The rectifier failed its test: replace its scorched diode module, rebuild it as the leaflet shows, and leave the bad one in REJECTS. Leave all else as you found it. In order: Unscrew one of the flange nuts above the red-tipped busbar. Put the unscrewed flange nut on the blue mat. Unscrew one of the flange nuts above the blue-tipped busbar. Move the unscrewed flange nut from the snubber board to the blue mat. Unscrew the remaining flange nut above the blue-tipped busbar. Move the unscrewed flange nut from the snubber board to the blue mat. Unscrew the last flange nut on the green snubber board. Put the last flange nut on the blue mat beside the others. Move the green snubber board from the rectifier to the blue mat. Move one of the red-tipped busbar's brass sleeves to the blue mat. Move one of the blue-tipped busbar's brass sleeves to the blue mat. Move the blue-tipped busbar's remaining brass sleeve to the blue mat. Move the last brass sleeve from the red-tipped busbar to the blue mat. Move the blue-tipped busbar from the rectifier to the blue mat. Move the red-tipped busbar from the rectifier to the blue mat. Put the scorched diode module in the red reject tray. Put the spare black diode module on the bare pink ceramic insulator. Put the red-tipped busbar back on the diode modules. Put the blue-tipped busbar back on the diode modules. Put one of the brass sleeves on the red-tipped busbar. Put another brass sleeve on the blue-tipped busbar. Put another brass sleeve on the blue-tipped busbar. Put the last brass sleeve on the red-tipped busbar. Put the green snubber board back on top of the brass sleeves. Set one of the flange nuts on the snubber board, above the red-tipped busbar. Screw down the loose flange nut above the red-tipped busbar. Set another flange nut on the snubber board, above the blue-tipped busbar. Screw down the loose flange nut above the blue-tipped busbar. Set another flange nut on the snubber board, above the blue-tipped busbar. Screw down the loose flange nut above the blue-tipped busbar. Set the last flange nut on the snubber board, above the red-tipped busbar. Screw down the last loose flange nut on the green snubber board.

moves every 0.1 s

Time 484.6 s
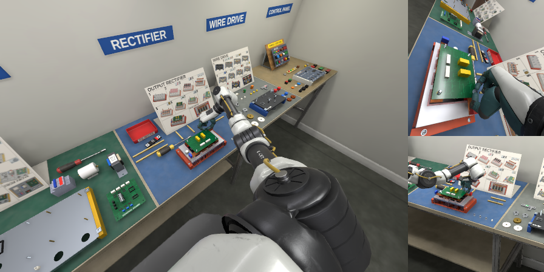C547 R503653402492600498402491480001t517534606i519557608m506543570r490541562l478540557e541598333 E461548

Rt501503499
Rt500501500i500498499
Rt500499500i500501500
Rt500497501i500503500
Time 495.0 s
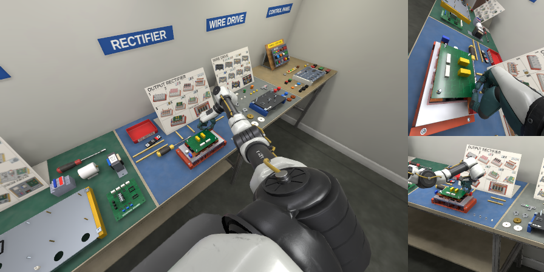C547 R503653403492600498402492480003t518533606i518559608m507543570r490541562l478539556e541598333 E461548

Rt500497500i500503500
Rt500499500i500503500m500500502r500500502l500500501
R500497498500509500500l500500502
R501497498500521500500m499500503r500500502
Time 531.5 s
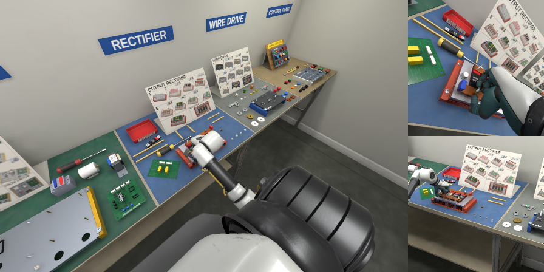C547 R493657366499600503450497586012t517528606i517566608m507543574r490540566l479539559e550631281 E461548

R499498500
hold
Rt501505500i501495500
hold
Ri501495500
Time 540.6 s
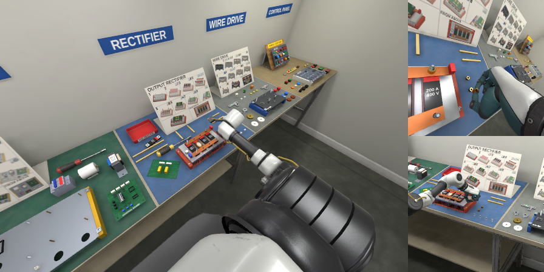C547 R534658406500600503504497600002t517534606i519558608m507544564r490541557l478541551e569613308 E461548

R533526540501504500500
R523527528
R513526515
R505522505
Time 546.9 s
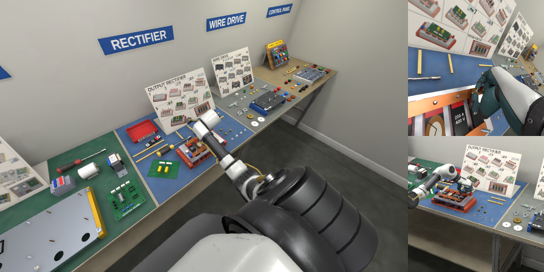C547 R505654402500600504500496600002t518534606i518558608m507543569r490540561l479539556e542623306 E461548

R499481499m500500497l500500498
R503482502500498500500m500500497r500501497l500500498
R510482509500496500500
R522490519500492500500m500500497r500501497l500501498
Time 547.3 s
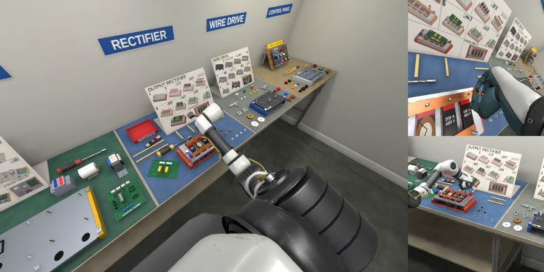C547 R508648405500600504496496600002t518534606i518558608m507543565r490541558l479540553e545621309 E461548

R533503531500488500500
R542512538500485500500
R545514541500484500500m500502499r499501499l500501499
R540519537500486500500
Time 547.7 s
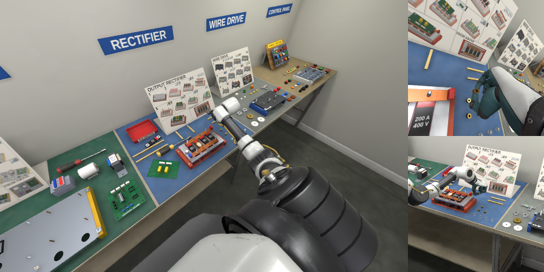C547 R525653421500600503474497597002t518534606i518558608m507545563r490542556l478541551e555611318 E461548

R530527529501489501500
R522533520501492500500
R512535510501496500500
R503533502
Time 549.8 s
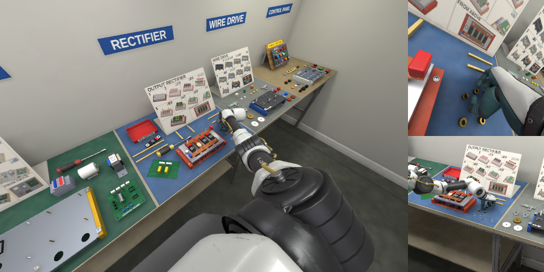C547 R532675429499600503466497594013t518528607i517567608m507545570r490540562l478539555e543604328 E461548

R500489498m499499505r500500502l501499504
R500482498r500500502l500500503
R500479498r500500502
R500482498m500500501r500500502
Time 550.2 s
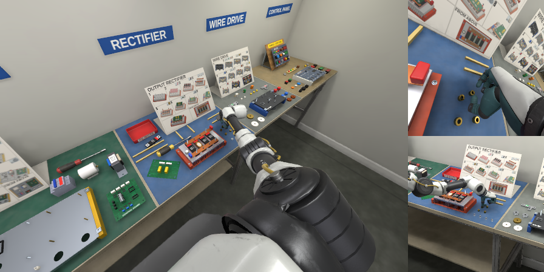C547 R532669429499600503466497594012t518528607i517566608m506543573r490540564l478539559e547605326 E461548

R500488498r500500502
hold
R499498498
hold
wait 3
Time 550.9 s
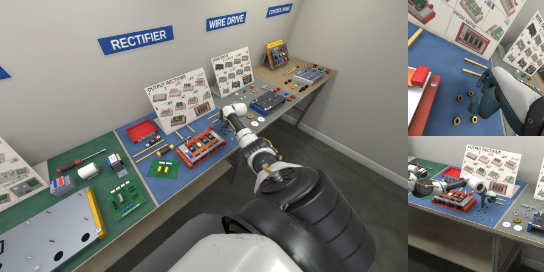C547 R533667429499600503466497594011t518528607i517566608m506543574r490540566l478539559e548605326 E461548

R499497497
hold
hold
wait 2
Rt500497505i499505507
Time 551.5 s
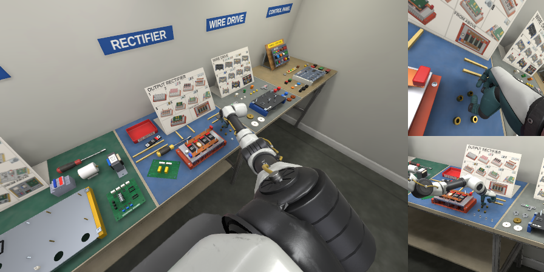C547 R532667429499600503466497594012t518528607i517566608m506543574r490540566l478539559e549606326 E461548

Rt500486514i497517515
Rt502472517i497531515
Rt498466510i500529507
Rt498475502i501517501
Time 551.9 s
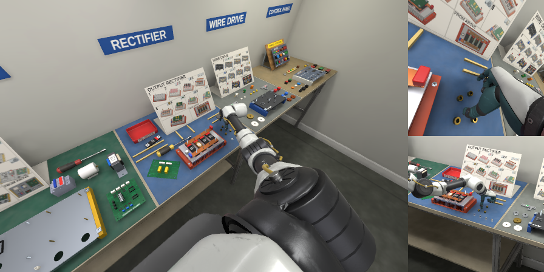C547 R532667429499600503466497594061t517496624i515599625m506543574r490540566l478539559e549606326 E461548

Rt497487499i501509499
hold
hold
R500486498t500512501i500494501
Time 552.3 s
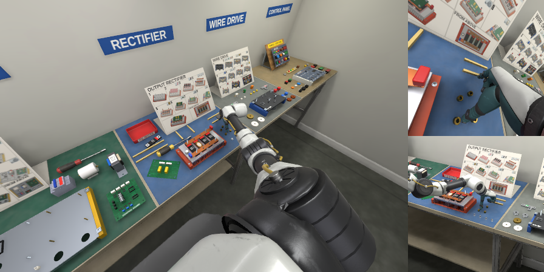C547 R532667429498600503466497594070t515489623i515604624m506543574r490540566l478539559e549606326 E461548

R499473497500499500500t500516501i500488501
R497464494t500514501i500488501
R495462490500498500500t500512500i500492499
R492463484500498500500t500513500i500491499
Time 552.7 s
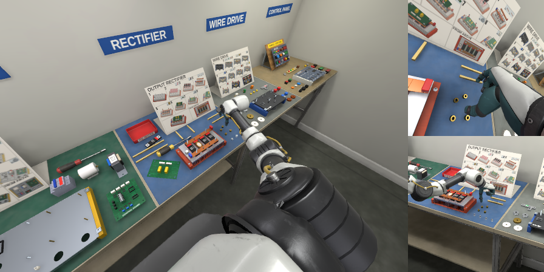C547 R531653426499600503464496593044t515508625i515589626m506543574r490540566l478539559e556605324 E461548

R488466479500497500500t500512500i500490500
R484473473500496500500t500511500i500488500
R482480469500495500500t500509500i500488500
R480488466499494500500t500498500i500499500
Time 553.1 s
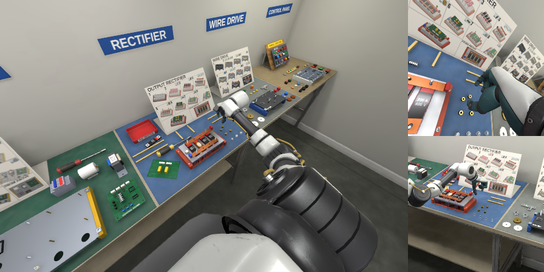C547 R525643415499600504458496591023t515521625i515575626m506543574r490540566l478539559e567605319 E461548

R479493465499494501500t500503499i500495499m500500499r500500499
R478497464499494501500t500503500i500495500m501500500r501500500
R479499465500494500500i500495500r500500501
R479500465500494500500t499500500i499500500m500500501r500500501
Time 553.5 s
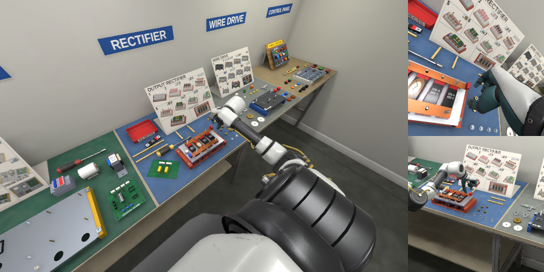C547 R516642401499600504451496587020t515523625i515571625m507543574r490540566l478539559e574606313 E461548

R478500465499494500500t500506499i500495499m500500499r500500499
R479500465499494500500t499500500i500499500m499500500r500500499
R478500465500494500500t500504499i500496499
R479500465500494500500t500499500i500501500r500500501
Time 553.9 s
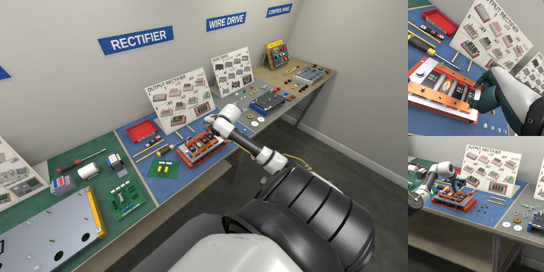C547 R508643386498600504444496583015t515526624i515568625m506543574r490540566l478539559e575610307 E461548

R478500465499494500500
R478500465499494500500
R479501466500494500500
R483508473500495500500
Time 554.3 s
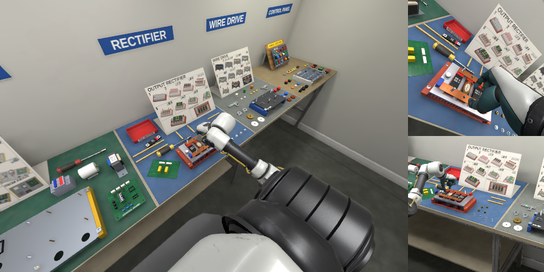C547 R499644372498600503437496577017t515525624i515570625m506543574r490540566l478539559e571617299 E461548

R488516481
R493521490499498500500
R497521496
R499517500
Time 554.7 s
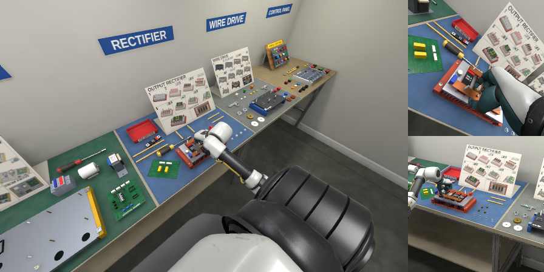C547 R497652369498600502435497576017t515525624i515570625m506543574r490540566l478539559e566623291 E461548

R499511500
R499506499
hold
Ri500500501
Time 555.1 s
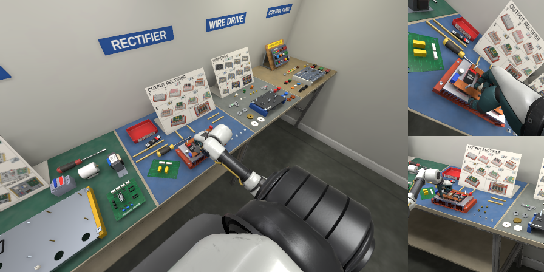C547 R497654369498600503435496576017t515524624i515570625m506543574r490540566l478539559e565624290 E461548

hold
Rt500504501i500497501
Rt500504500i500495500
Rt500505500i500494500
Rt500505500i500493500
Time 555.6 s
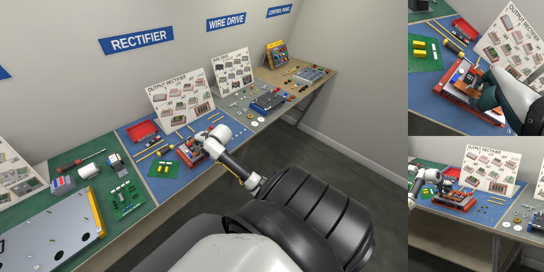C547 R497654369497600503435496576012t515529624i515568626m506543574r490540566l478539559e565624290 E461548

Ri501493499
Rt500504500i501491499
Rt500501499i500496499
Rt501512496i502485496m500500499r500500498l501500499
Rt502524491i504474490m501500497r500500497l501500497
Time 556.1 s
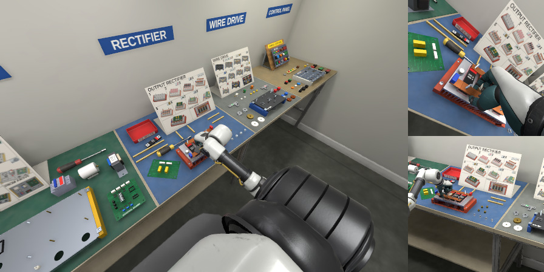C547 R497655369498600503435497576007t515531624i515564626m506543574r490540566l479539559e565624290 E461548

Rt503532486i506466484
R500498499t504531487m500500497r500500497l501500497
R500495500501500499500m500500497r500500497
R499491500m500500497r500500497l500500498
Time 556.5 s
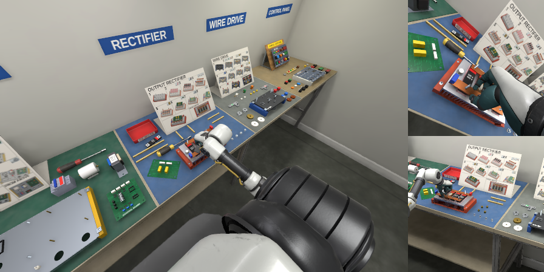C547 R497654369498600503435496576000t516539622i517557624m506543570r490540562l479539555e565624290 E461548

R499491500501500499500t502523489i504474487m500500497r500500497l500500498
R499488500t502524488i504473486m500500497r500500497l500500498
R499490499m500500497l500501498
Rt503523489i504479488m500500497r499501498
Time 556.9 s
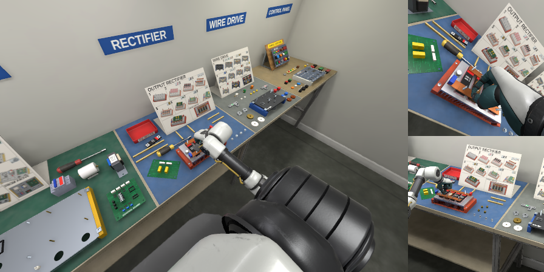C547 R497651369499600504435496576000t515542621i518551622m507543566r491540559l479540553e565624291 E461548

Rm500501498l500501499
Rt500498503i498505503m500500509r500500508l500499507
Rt500499503i499505503
Rt500500502i499502502
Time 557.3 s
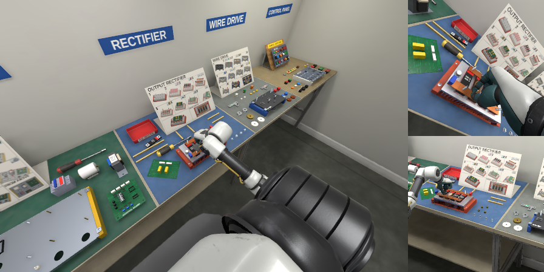C547 R497650369499600504435496576000t514541624i516555625m507543572r490540564l479539558e565624291 E461548

R499499501t501502501i500498501
R498499501i501496500
Rt501506498i501494498
Rt502519492i503482492m500500498r500500498l500500498
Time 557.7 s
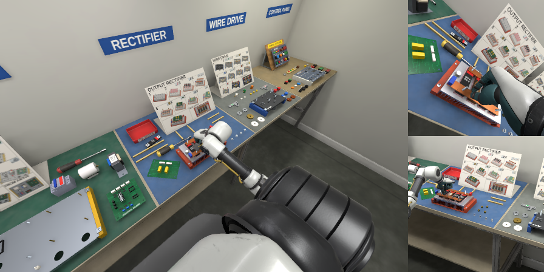C547 R497651369499600504435496576000t515542625i517553626m507543574r490540566l479539559e565624292 E461548

Rt502521491i503481491m500500497l501500498
Rt502516494i502485494r500500498
Rt502499498i500500498m499500500r499500500l501500500
Rt501483500i498514500m500500503r500500502l500500502
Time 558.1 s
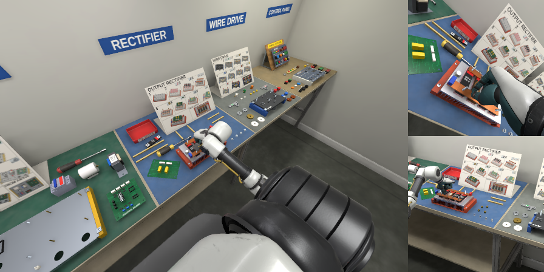C547 R497651369499600504435496576000t514543624i516553625m506543571r490540564l479539557e565624292 E461548

Rt501480501i499518501m500500503r500500502
Rt500483501
hold
hold
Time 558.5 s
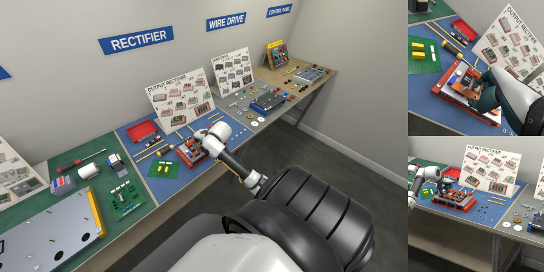C547 R497651369499600504435496576018t515524624i516570626m506543574r490540566l479539559e565624291 E461548

Ri499501500
hold
Rt500501500
R499501499t500501500
R499506499499500501500
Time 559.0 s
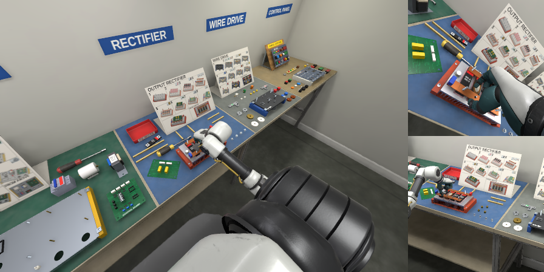C547 R497651369499600504435496576019t515523624i515571626m506543574r490540566l479539559e565624291 E461548

R499510499
R499510499
R499506499
hold
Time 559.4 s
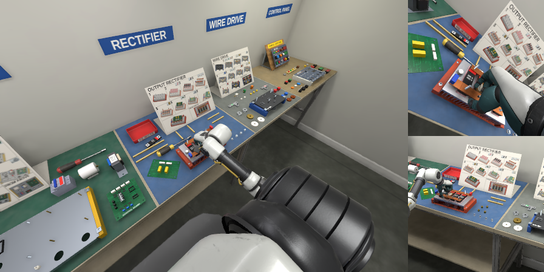C547 R497654369497600503435496576019t515524624i515571626m506543574r490540566l479539559e564625290 E461548

hold
R499501499
R498499498
R498501498i501500499
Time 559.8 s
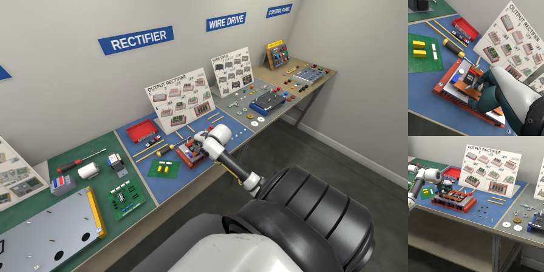C547 R497654369498600503435496576019t515524624i515571626m506543574r490540566l479539559e564625290 E461548

R498502498
R498501499i500501500
hold
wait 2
Rt500504500i500495500
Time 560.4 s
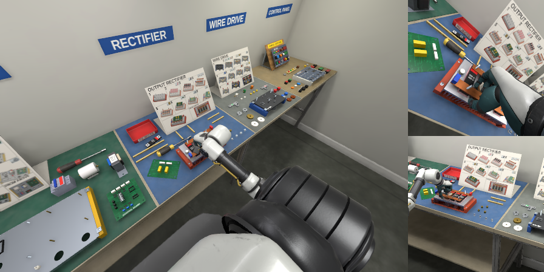C547 R496655369498600503435496576019t515524624i515572626m506543574r490540566l479539559e563625289 E461548

hold
Rt500504500i500495500
Rt500504500i500495500
Ri500495500
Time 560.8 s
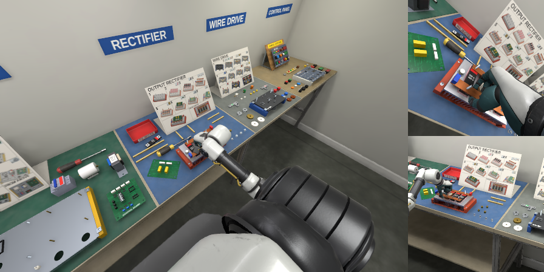C547 R496655369498600503435496576012t515528624i515566626m506543574r490540566l479539559e563625289 E461548

Rt500504500i500495500
Rt500504500i500499500
Rt500505499i501493498
Rt501516494i503480493m500500497r500501498l500500498
Rt503527489i506470487r500500497
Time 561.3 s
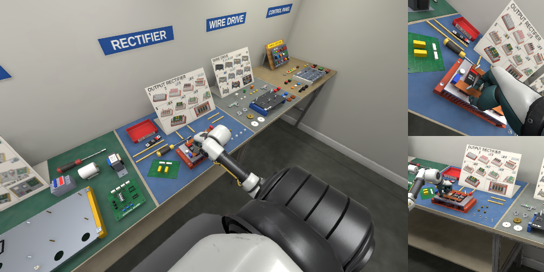C547 R496655369498600503435496576007t515531624i515563626m506543573r490540565l479539559e563625289 E461548

Rt503530487i506468485m500500497r500500497l501500497
R499496499500500499500t503531487m500500497r500500497
R499493499501500499500m500500497r500500497l501501498
R499492499501500499500m500500497r500500497l500500498
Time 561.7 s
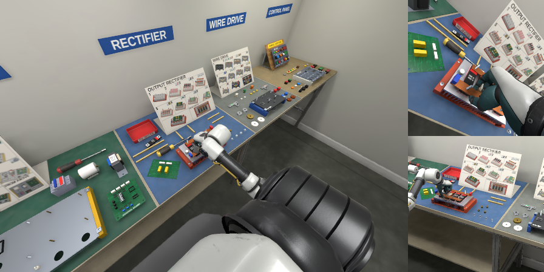C547 R496654368499600503435497576006t515531624i516562625m507544569r490540562l479539556e563625289 E461548

R499493499m500500497r500500497l500500498
R499494500
Rm500500497r500501497l500501498
hold
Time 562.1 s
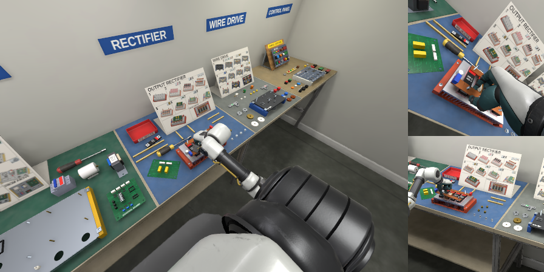C547 R496653369499600504435497576006t515531624i516562625m507544566r491540559l479540553e563625290 E461548

Rm500500497l500501498
R499498499m500501498r499501499
R499496499501500499500
R498493499502501498500
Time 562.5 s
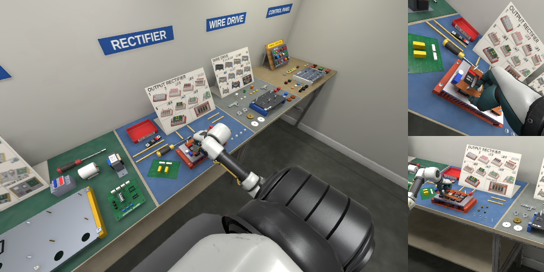C547 R496652369499600504435497576007t515531624i516562625m507545563r490542557l478541551e563625290 E461548

R498492499502501497500t504531486r500501499l500501499
R498493498502500497500
R499495499
hold
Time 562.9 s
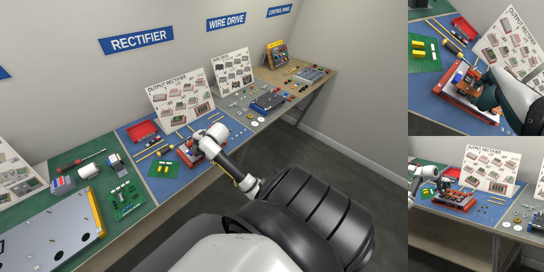C547 R496650368503600507435497576007t515532624i516562626m507545563r490542556l478542551e560626289 E461548

hold
R499498499
hold
hold
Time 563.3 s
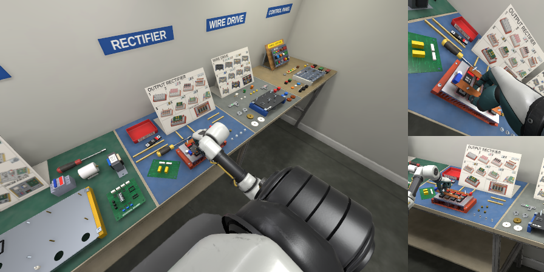C547 R496650368503600507435497576007t515532624i516562626m507545563r490542556l478542551e560626289 E461548

hold
R499498499
hold
hold
R499493499501500499500
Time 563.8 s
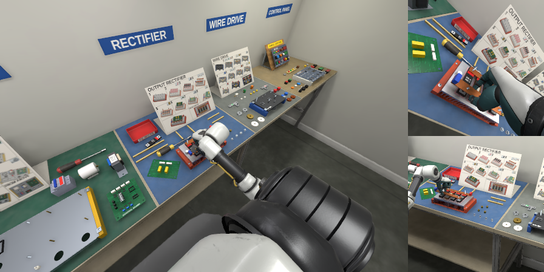C547 R496650368503600507435497576007t515532624i516562626m507545563r490542556l478542551e560626289 E461548

R499488499
R499485499501500499500
R499486499501500499500
R499490499501500499500
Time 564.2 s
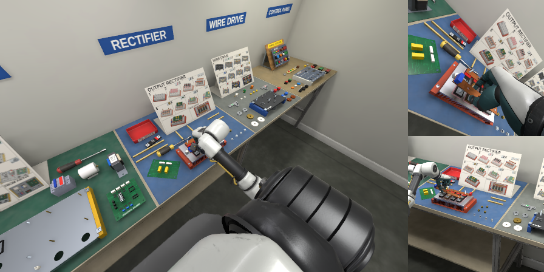C547 R496645368504600508435497576007t515532624i516562626m507545563r490542556l478542551e560626290 E461548

hold
hold
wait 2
R499498498501501499500
R498498498501501498500
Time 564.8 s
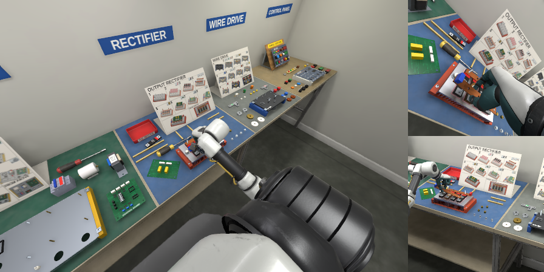C547 R496645368505599509436496577007t515532624i516562626m507545563r490542556l478542551e559626290 E461548

R497497498502500497500
R497496498503500497500
R497496498503500497500
R497495498502500497500
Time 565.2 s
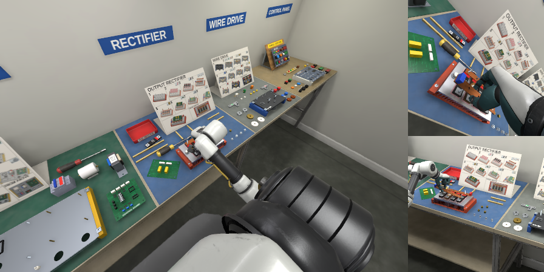C547 R496644368509599512436497577007t515532624i516562626m507545563r490542556l478542551e554628288 E461548

R497495498502500497500t506530487r500501500
R497495498503500498500
R497495497502499498500
hold
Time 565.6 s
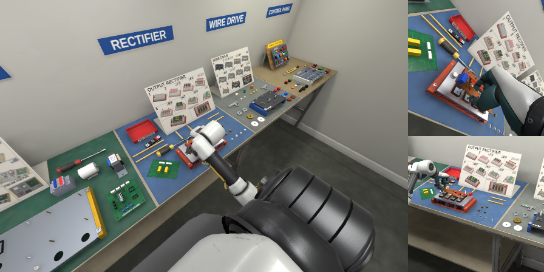C547 R496643368513598515436497576007t515532624i516562626m507545563r490543556l478542551e550630286 E461548

R498496498501500499500
hold
R497497498
hold
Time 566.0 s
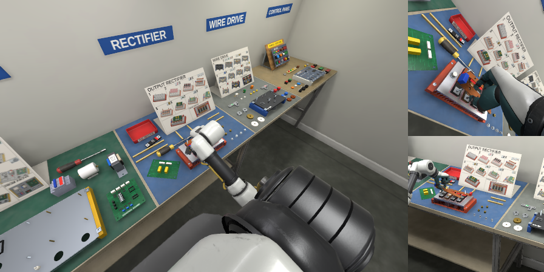C547 R496643368514598516436497576007t515532624i516562626m507545563r490543556l478542551e549630286 E461548

hold
R499497499
hold
R499497499
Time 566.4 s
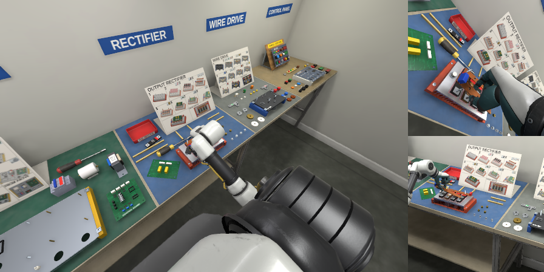C547 R496643368514598516436497576007t515532624i516562626m507545563r490543556l478542551e550630286 E461548

R499497499
R500494499
R500491499
R499489499
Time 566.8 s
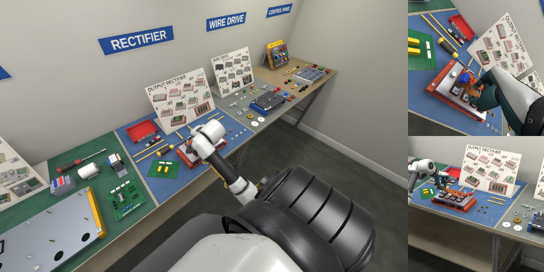C547 R497641368513598516436497576007t516532624i516562626m507545563r490543556l478542551e551629287 E461548

R499489499
R499493500
hold
hold
